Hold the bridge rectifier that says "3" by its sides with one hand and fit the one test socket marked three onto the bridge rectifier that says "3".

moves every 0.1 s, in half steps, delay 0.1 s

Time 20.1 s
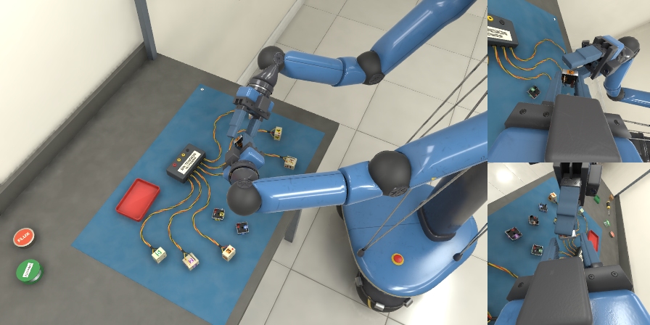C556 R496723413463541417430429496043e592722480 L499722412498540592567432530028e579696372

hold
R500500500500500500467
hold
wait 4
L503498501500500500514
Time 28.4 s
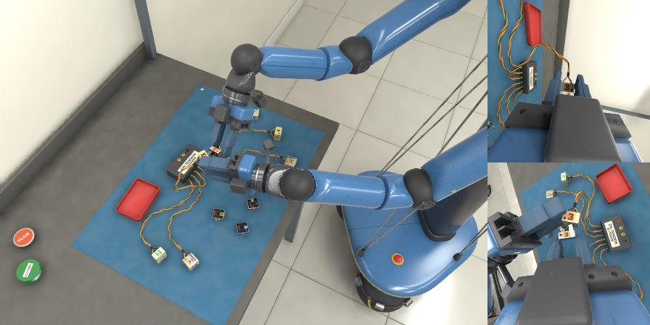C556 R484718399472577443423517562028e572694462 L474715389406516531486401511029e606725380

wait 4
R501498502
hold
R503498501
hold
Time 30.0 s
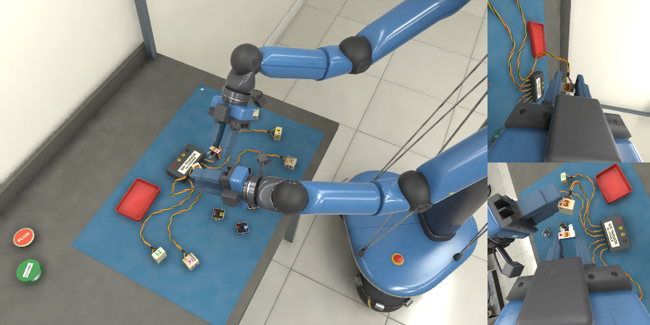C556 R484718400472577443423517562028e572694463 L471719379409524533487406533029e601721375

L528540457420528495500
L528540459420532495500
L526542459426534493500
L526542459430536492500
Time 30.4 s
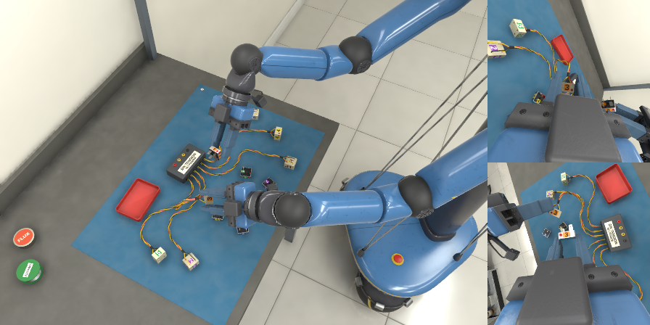C556 R484718400472577443423517562028e572694463 L477729369418547532499442582029e600719371

L528542457431540489500
L529544454430542487500
L526542459441538488500
L521540470454532490500
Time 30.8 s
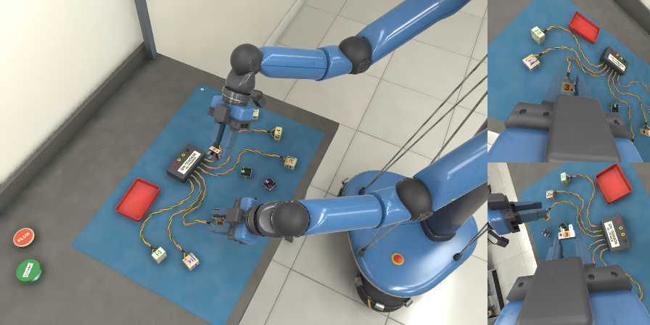C556 R484718400472577443423517562028e572694463 L483738360432569526524487596029e597716368

L513540481472520492500
L506540492488508496500
L502534499496502499500
L503526501
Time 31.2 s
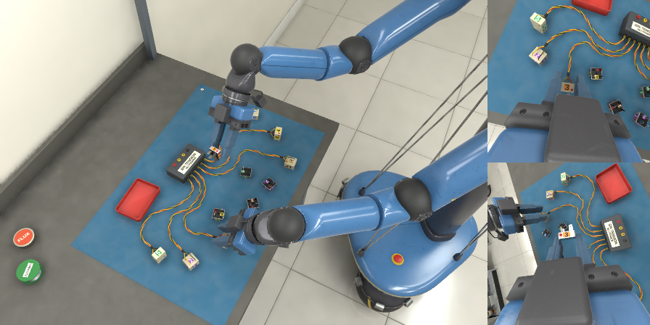C556 R484718400472577443423517562028e572694463 L485747357437574523533499594029e597716368

L503512501
L500502500
hold
hold
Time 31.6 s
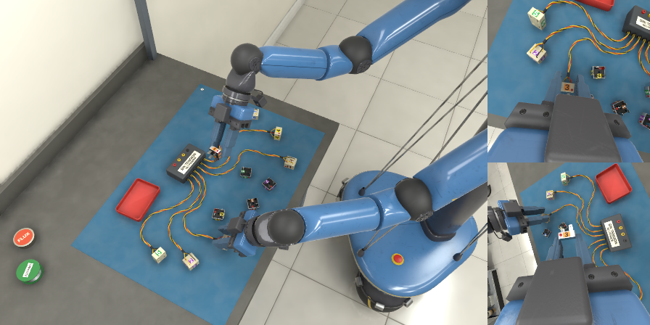C556 R484718400472577443423517562028e572694463 L485748357437574522533500594029e597716368

L500504500500500500512
hold
hold
hold
L500498500
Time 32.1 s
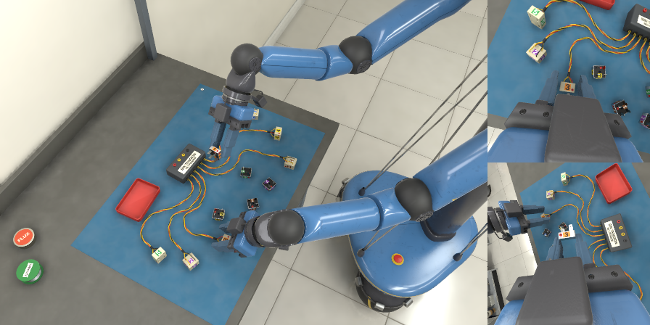C556 R484718400472577443423517562028e572694463 L485749357437574522533500594041e597717368

L501500502498500494500
L503504501496500487500
L500510500492500475500
L500516500489498466500
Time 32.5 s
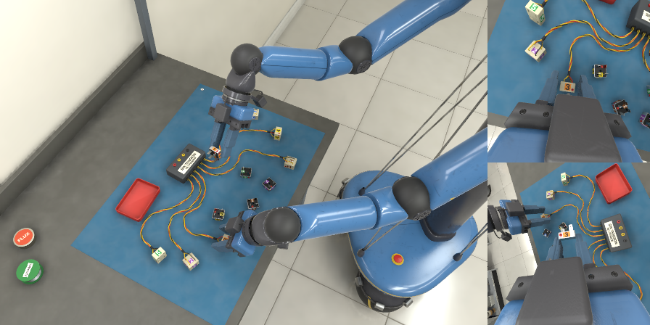C556 R484718400472577443423517562028e572694463 L485751357445581520533499594041e593713368

L500516500485498461500
L502516499485500461500
L502510499490500472500
L502504499494500483500
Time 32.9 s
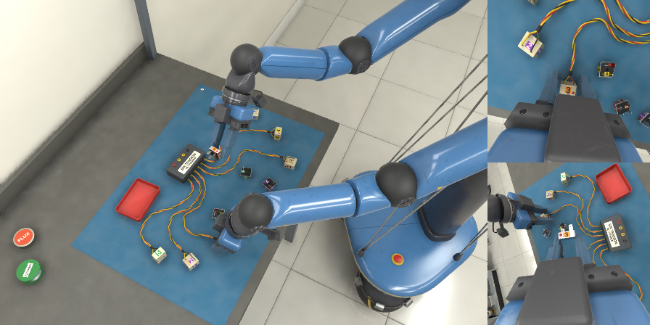C556 R484718400472577443423517562028e572694463 L485754357469594511532500595041e581699369

hold
L502498499499500498500
hold
hold
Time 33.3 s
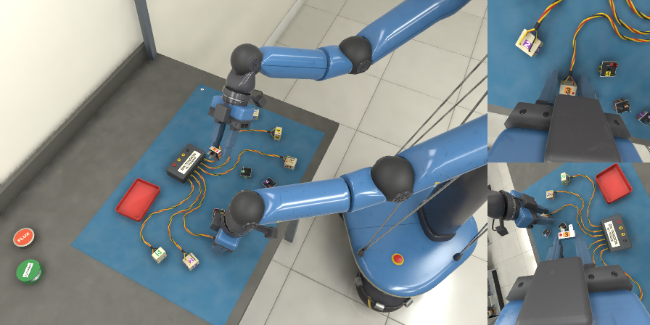C556 R484718400472577443423517562028e572694463 L485755357472596510533499595041e579696369

L503496501497500499460
L503494501497502499500
L503496501
hold
hold
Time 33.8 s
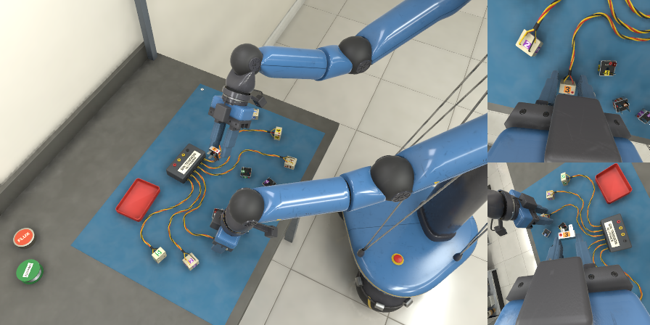C556 R484718400472577443423517562028e572694463 L485754357473596509533500594036e580696369

hold
hold
hold
L499488504
L497472509
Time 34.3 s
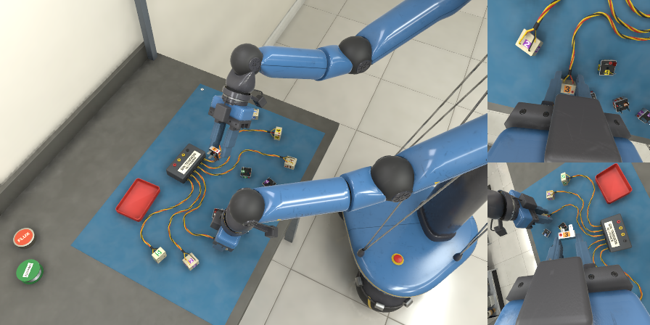C556 R484718400472577443423517562028e572694463 L486754358473596509533500594029e580696369

L493452517
L491438524504498501500
L487430532513490506500
L482432535523480513500
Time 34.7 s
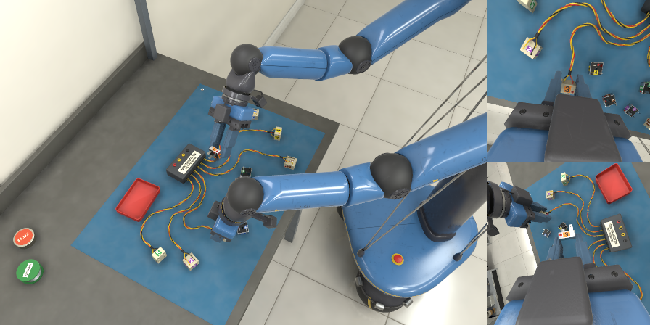C556 R484718400472577443423517562028e572694463 L484742362472595511532498595029e578695371

L478444541542464524500
L474454542560450533500
L472460543569444536500
L474458541575444534500
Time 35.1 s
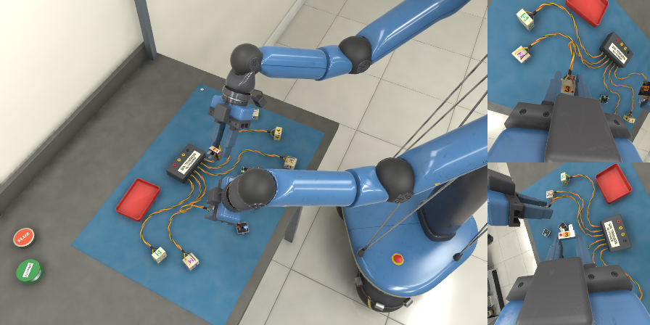C556 R484718400472577443423517562028e572694463 L478730371448580530505468595029e586706370

L475458540579448528500
L477460537584452524500
L480460534585454522500
L483462531580460519500
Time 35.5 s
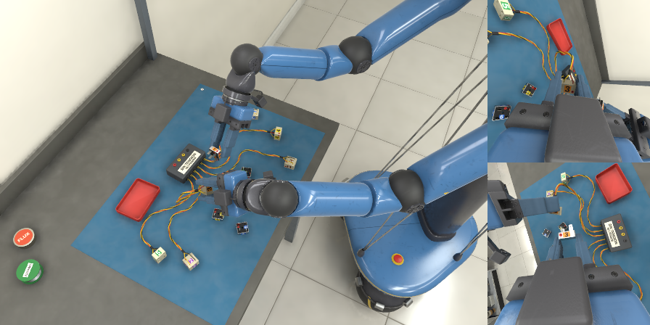C556 R484718400472577443423517562028e572694463 L473721380420544542485419556029e596717373

L493470530566468516500
L503480528548476511500
L511490528525488506500
L515496525
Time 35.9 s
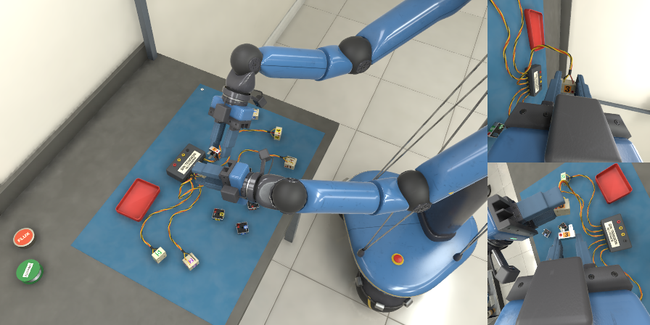C556 R484718400472577443423517562028e572694463 L472715386409517536486402512029e603723378

L511500513
hold
hold
L500498500
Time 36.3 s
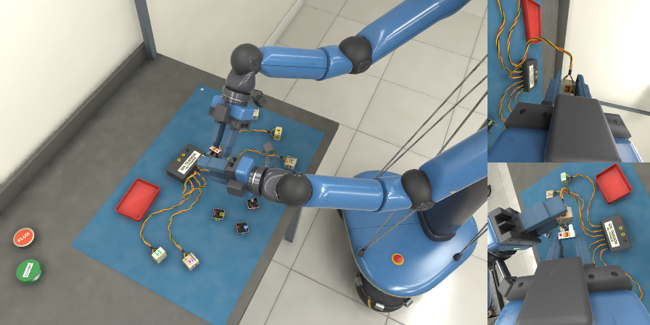C556 R484718400472577443423517562028e572694463 L474716389408516536487401511029e605724378

hold
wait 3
L503498503
L507496508501498502500
L508498510
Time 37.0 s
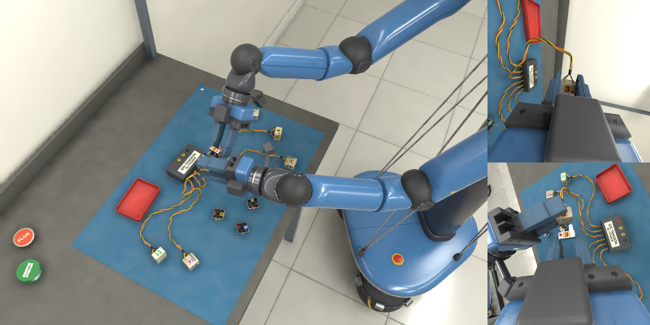C556 R484718400472577443423517562028e572694463 L474715389408516536487401511029e605725379

L507498508
L507498508
L507500508
L510500509
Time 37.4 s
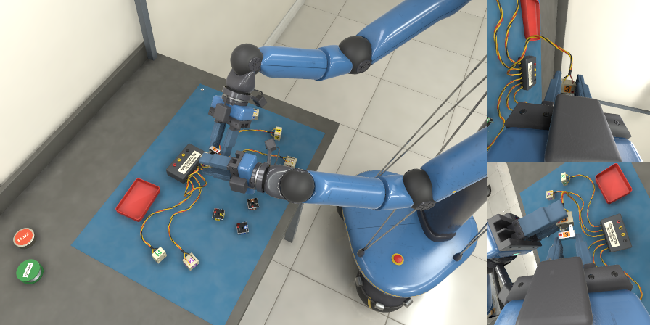C556 R484718400472577443423517562028e572694463 L475715391408516535487401511029e607725380

L511500513500502500500
L511500513
hold
hold
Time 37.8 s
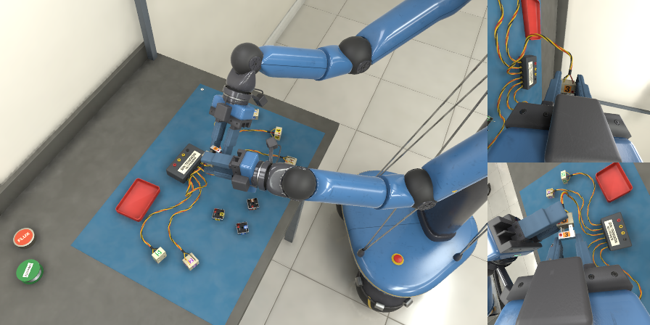C556 R485718400473578444423517561028e572695463 L476715392407516534488401511029e608726380

hold
L500500500
L494500494
L495502491
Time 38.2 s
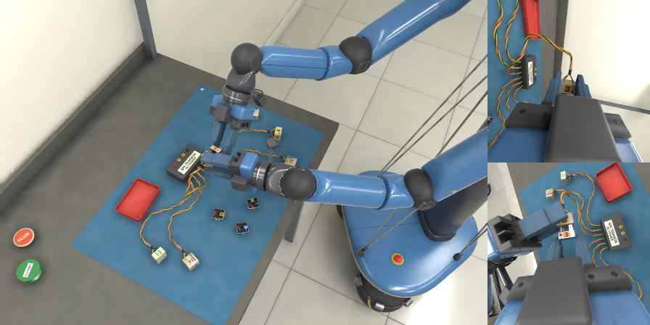C556 R484718400472577443423517562028e572694463 L475715391408516536488401511029e606725380

hold
L503498503
L507498508
L510498511
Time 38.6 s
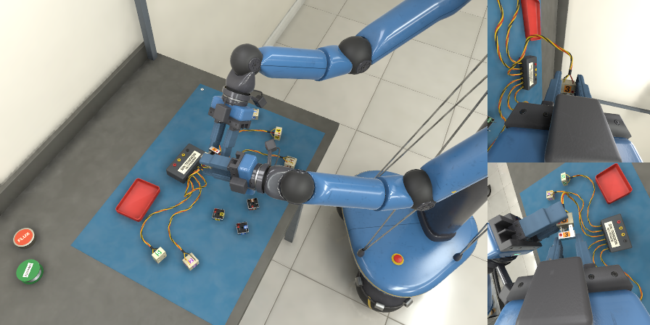C556 R484718400472577443423517562028e572694463 L476715391408516536488401511029e607725380

L511500513
hold
hold
hold
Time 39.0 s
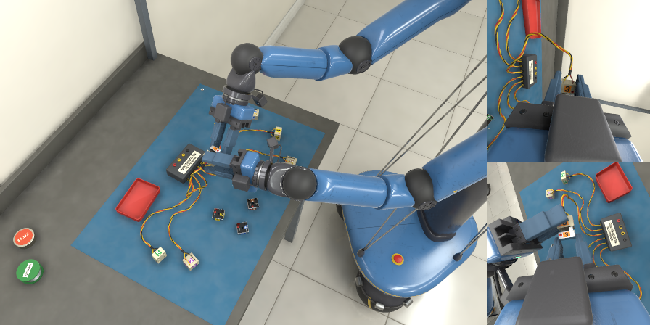C556 R485718400472578444423517561028e572694463 L477715392408516535488401511029e608726380

L507498508
L510498511
L509500514502508499500
L510500516502512499500
L511500513500500500500
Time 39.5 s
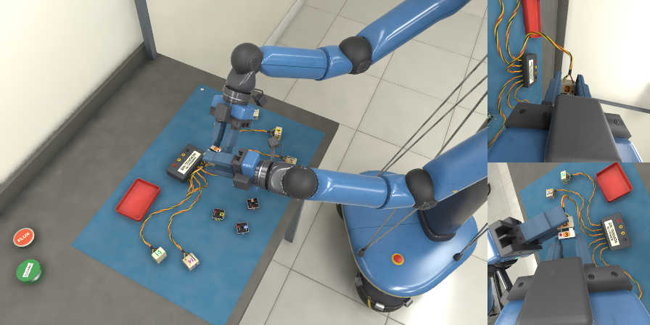C556 R485718400472578444423517561028e572695463 L477715393408516537488401511029e608726380

L510500511498490501500
L510500511500502500500
L509500514504516499500
L508500512502506499500
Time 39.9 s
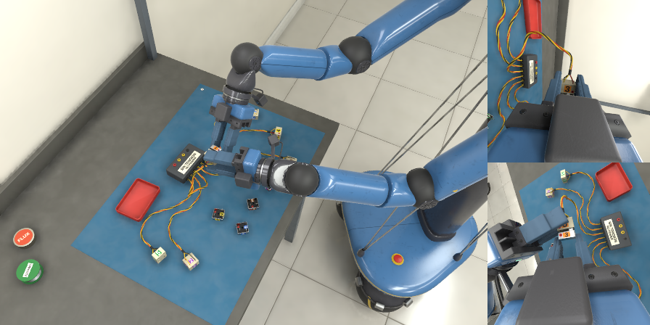C556 R485718401473578444423517561028e572695463 L478715393407516535488401511029e608727381

L510500509500492500500
L508500512502504499500
L507498515502518499500
L508498512500506500500
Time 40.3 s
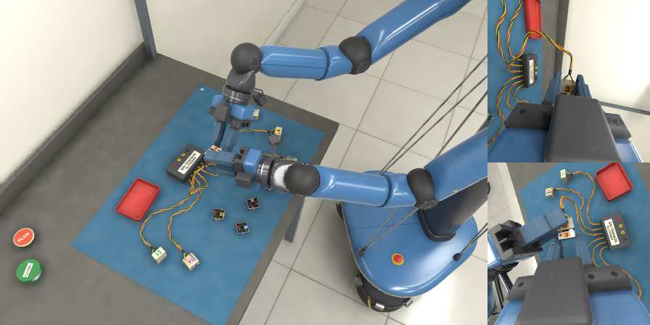C556 R485718401473578444423517561028e572694463 L478715393408516535488401511029e608727381

L512500511500492500500
L511500513502502499500
L507500515503518497500
L508500512501508497500
